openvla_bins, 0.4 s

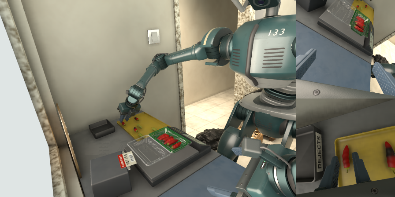R -134 117 946, -37 71 60, 80 -9 60, 26. L 184 167 396, -34 29 89, 68 -58 45, 110. Base. Camera 438, -12 -94 -32

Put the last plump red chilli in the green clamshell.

124 134 134 128 128 128 60 128 128 128 128 128 128 255 128 128 128
